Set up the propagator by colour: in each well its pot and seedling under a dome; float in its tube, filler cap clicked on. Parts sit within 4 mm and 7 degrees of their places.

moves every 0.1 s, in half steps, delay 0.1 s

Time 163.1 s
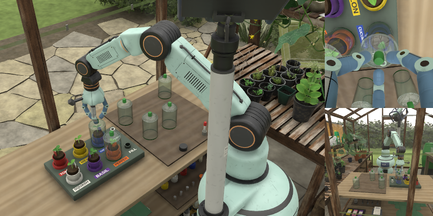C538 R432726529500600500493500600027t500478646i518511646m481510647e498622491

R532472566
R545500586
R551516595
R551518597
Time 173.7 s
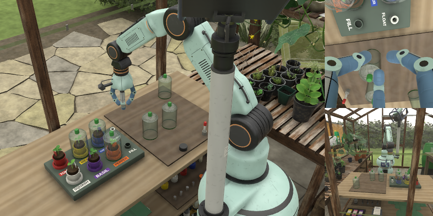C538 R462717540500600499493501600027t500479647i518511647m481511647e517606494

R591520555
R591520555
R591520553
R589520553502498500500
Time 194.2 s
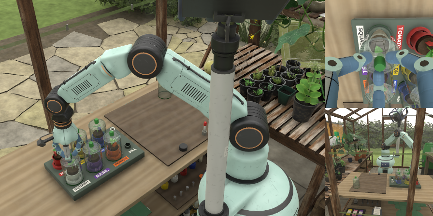C538 R414731476498600499479501598025t500481646i518510646m482510645e488623467

R503438510t500499500m501500500
R511430523
R530446550t500498501
R546474576502498500500
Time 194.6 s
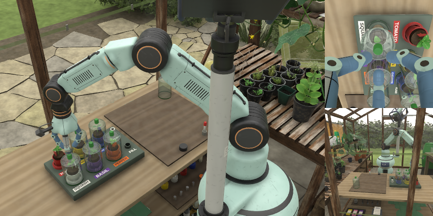C538 R415719479498600499479501598027t500480646i518511646m481511647e492617467

R552490591
R552496591502498500500
R552500591504498499500
R554502589504498499500
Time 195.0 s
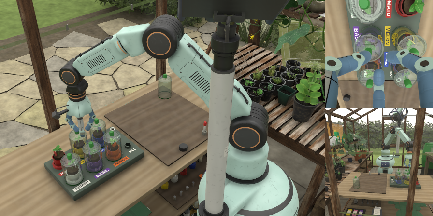C538 R426715497498600500478500598027t500478647i518511646m481511647e500611475

R554504591504498499500
R552504591504498499500
R553504593504498499500
R554504591504498499500
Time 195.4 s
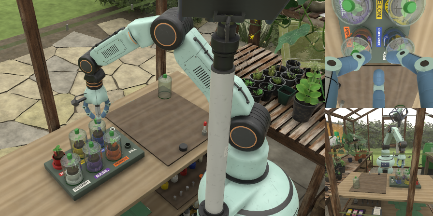C538 R438716517498600502477497597027t500478647i518511646m481511647e506609483

R554504591506496499500
R552504589506496501500
R552504589504498501500
R554504591504498499500
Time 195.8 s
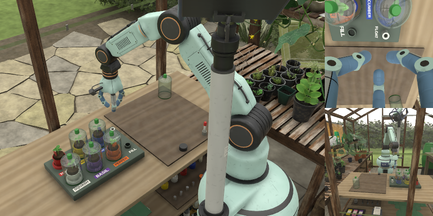C538 R450717537497600505474494596027t500478647i518511646m481511647e512608491

R554506591504498499500
R552508589506498501500
R552510589506498501500
R552512591504496501500
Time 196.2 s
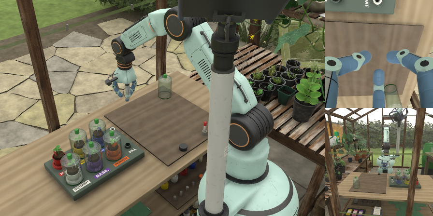C538 R462718558496600508473491596027t500478647i518511646m481511647e516610500

R554512591504496499500
R554512591506498499500
R552512591506498501500
R552512589504498501500
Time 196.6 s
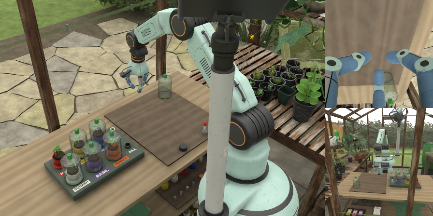C538 R474721578496599511470489595027t500478647i518511646m481511647e521615510

R554512589504498501500
R554512589504498501500
R552512591504498501500
R552512589504498499500
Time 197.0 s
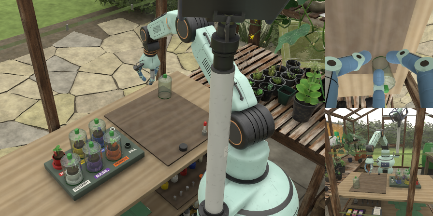C538 R486723598495599513469486594027t500478647i518511646m481511647e526623520

R549512586504498499500
R547512582
R541510573
R535508559504500501500
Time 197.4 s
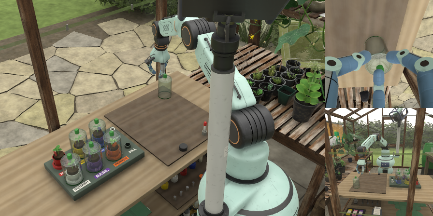C538 R498726617495599515468484593027t500478647i518511646m481511647e531637531

R527506544
R519504532502498500500
R511502519
R503502506
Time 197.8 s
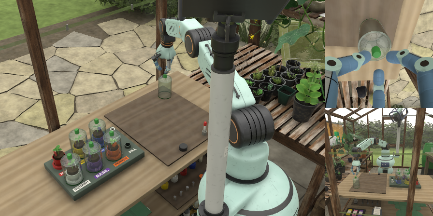C538 R504727627494599516467483593027t500478647i518511646m481511647e534647537

hold
hold
hold
hold
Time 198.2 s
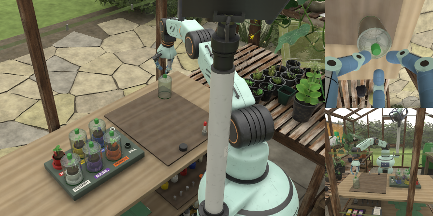C538 R504727628494599516467483593027t500478647i518511646m481511647e535648537

R498512502
R498526502
R500534500
R500532500
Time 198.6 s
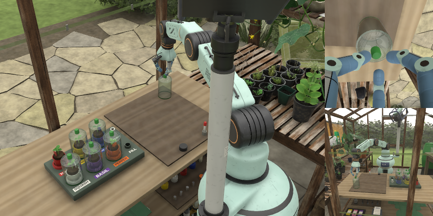C538 R504731628494599516467483593027t500478647i518511646m481511647e534650537

R500528500
R500520500
R500510500
hold
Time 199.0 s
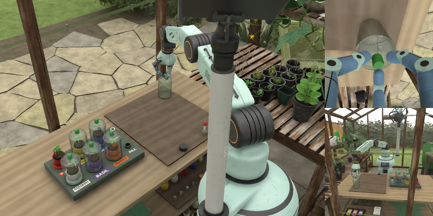C538 R504736628494599516467483593027t500479647i518511646m481511647e534653538

hold
Rt500505500i497498500m504498500
hold
Rt500505500i496498500m504498500
Rt500504500i496498500m504497500
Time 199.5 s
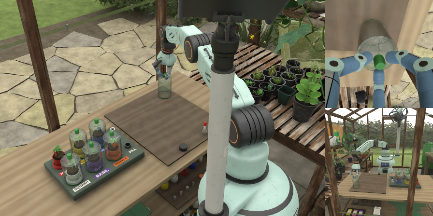C538 R504736628494599516467483593021t500482647i517510646m484509647e534653538

Ri496498500m500499500
Rt500502499i497498499m504498498
Rt500505497i493496496m509495495
Rt500509495i488494493m514493492
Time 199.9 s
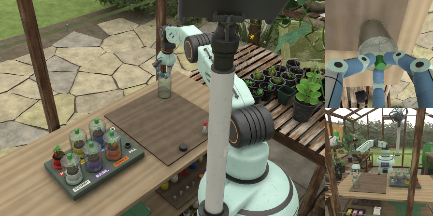C538 R504736628494599516467483593016t500486647i514508647m485508647e534653538

Ri488494493
hold
hold
R500480500
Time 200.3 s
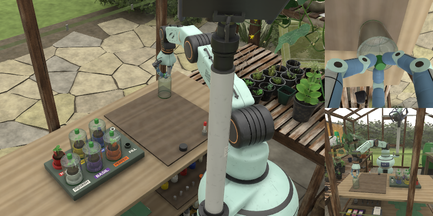C538 R504736628494599516467483593013t500488645i514506646m486507646e534653538

R497458496
R485444482
R472438464
R455444444
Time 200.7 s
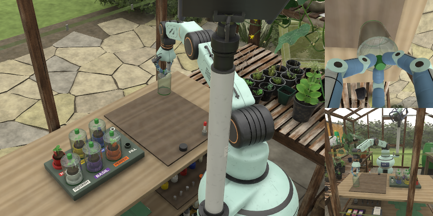C538 R503729626494598516467483593013t500488645i514506646m486507646e534647536

R443456430
R440464424
R438464422
R437464420
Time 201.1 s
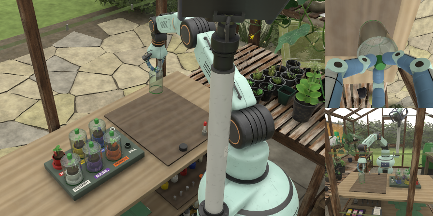C538 R491719612494598517467482593013t500488645i514506646m486507646e529630527

R438466422i488496494
R438466424
R438466422
R437464420
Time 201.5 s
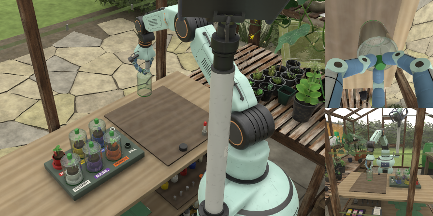C538 R477711595494598517467482593013t500488645i513507646m486507646e524619516

R440464422
R438464422
R438466424
R438466422
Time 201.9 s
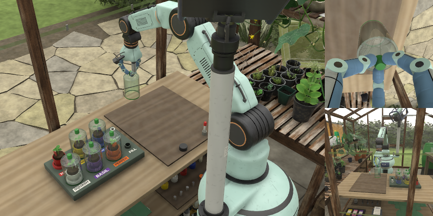C538 R463703578494598517467482593013t500488645i513507646m486507646e519612505

R438466424
R437466420
R435468421
R436472423
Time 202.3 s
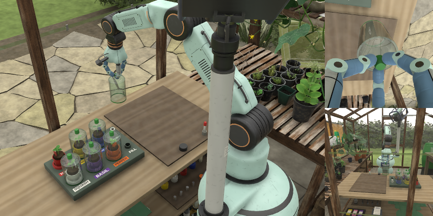C538 R450696561494598517467482593013t500488645i513507646m486507646e515608496

R436474423
R435478419
R437482418
R435492419
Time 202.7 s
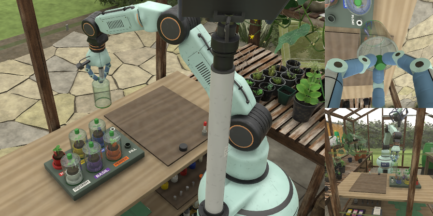C538 R435690544494598516467483593013t500488645i513507646m486507646e510608488

R435502419
R435508419
R433508419
R433510417
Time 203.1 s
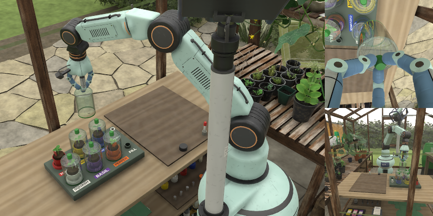C538 R421689526494598516467483593013t500488645i513507646m486507646e502611481

R435512419
R440518424
R443526430
R453532442
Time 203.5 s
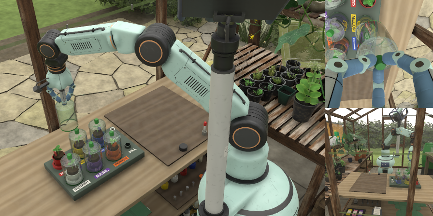C538 R406692508494599516467483593013t500488645i513507646m486507646e492619474

R465536455
R475530465i487497493m513494493
R483522478
R490512487
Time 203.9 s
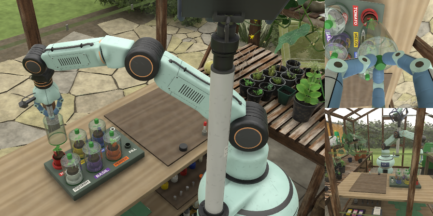C538 R398699497494599516467483593013t500488645i513507646m486507646e486627470

hold
hold
hold
R500512500
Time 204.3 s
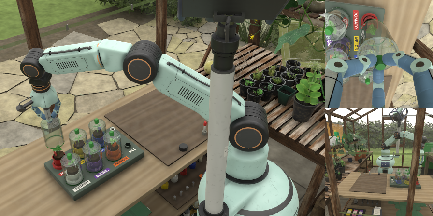C538 R396701496494599516467483593013t500488645i513507645m486507646e485629469

R501526496498500498500
R501540496
R500548500i488496494m514495493
R500554502
